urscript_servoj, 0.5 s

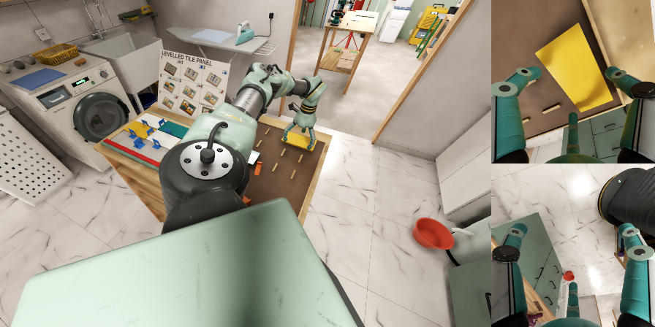R joints -8 101 12 115 -113 107 82, 345 -476 267, 0 0 -100, 0 100 0, 142, tips 0 -82 147, 71 41 147, -71 41 147. L joints 78 60 -104 49 -101 80 7, 491 606 51, 0 0 -100, 73 68 0, 108, tips 0 63 147, 54 -31 147, -53 -31 147. Torso joints 491. Base. Head 71 50. Camera 50 73 643, 21 61 -76, 95 -33 0
servoj([-0.1392, 1.7583, 0.2026, 2.0041, -1.9752, 1.8758, 1.4353]) # right
rq_move(0) # right
set_thumb([0.000, -0.082, 0.147]) # right
set_index([0.071, 0.041, 0.147]) # right
set_middle([-0.071, 0.041, 0.147]) # right
servoj([1.3630, 1.0515, -1.8103, 0.8537, -1.7654, 1.4048, 0.1229]) # left
rq_move(61) # left
set_thumb([0.000, 0.063, 0.147]) # left
set_index([0.054, -0.031, 0.147]) # left
set_middle([-0.053, -0.031, 0.147]) # left
set_torso([0.491])
set_base([0.000, 0.000, 0.0000])
set_head([1.2386, 0.8698])

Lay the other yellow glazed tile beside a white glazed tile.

servoj([-0.1381, 1.7577, 0.2021, 2.0048, -1.9757, 1.8765, 1.4354]) # right
servoj([1.2978, 1.0197, -1.7887, 0.7904, -1.7289, 1.3581, 0.1032]) # left
rq_move(78) # left
set_thumb([0.000, 0.061, 0.147]) # left
set_index([0.048, -0.028, 0.147]) # left
set_middle([-0.048, -0.028, 0.147]) # left
set_base([0.000, 0.000, 0.0001])
set_head([1.2376, 0.8698])
